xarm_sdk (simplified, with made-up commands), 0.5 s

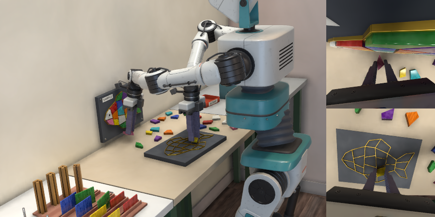R 319 9 51, 0 0 -100, -15 -99 0, 29. L 635 28 49, 21 4 -98, 21 -98 0, 26. Base. Camera -524 1591 751, 50 -81 -30, -86 -51 -8
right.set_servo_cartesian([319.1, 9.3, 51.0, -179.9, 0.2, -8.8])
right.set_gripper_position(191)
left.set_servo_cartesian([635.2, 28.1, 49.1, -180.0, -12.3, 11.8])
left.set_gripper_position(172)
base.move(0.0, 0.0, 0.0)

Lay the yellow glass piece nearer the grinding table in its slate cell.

right.set_servo_cartesian([319.1, 10.3, 38.2, -179.9, 0.0, -8.6])
right.set_gripper_position(152)
left.set_gripper_position(133)
